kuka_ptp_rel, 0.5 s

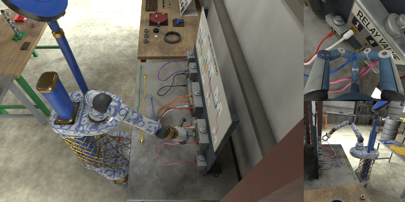R joints 59 43 39 94 27 27 11, 647 -191 204, 65 29 -70, 39 -92 -2, 10, tips 0 -14 132, 11 6 129, -10 9 133. Torso joints 572. Base. Camera 475 -745 1305, -4 59 -81, 100 3 -3

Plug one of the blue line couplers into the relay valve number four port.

PTP_REL {A1 -3.87, A2 1.15, A3 -3.01, A4 -4.14, A5 -1.42, A6 1.97, A7 2.90}
GRIP(0.0)
SET_thumb({thumb_x 0.0, thumb_y 1.3, thumb_z -0.7})
SET_index({index_x -1.8, index_y -1.1, index_z -1.5})
SET_middle({middle_x 2.1, middle_y -1.9, middle_z -1.9})
